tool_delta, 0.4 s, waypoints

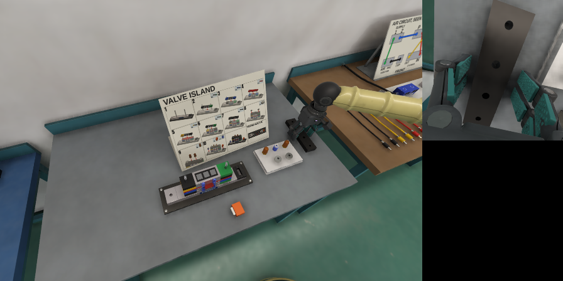R 418 684 529, -1 100 0, -96 -1 -30, 73. Base. Camera 1544, 1 82 58, 100 -2 0

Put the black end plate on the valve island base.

R499499501500500500457 B500500500
